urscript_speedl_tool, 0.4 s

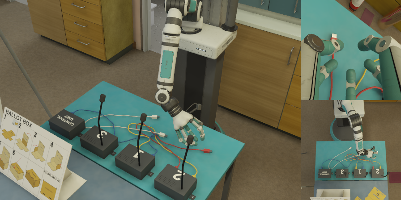R 204 1189 1190, 60 66 -45, -73 23 -64, 48, tips 0 -32 147, 30 -10 147, 19 26 146, -19 26 147, -31 -10 147. Base. Camera 2053, 0 63 78, 100 1 0

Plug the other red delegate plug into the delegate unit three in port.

speedl(in_tool([-0.031, -0.080, 0.026, 0.68, -0.32, -0.69]), a=5)
rq_move(177)
set_thumb([0.000, 0.000, 0.000])
set_index([0.000, 0.000, 0.000])
set_middle([0.000, 0.000, 0.000])
set_ring([0.000, 0.000, 0.000])
set_little([0.000, 0.000, 0.000])
set_base([0.000, 0.000, 0.000])
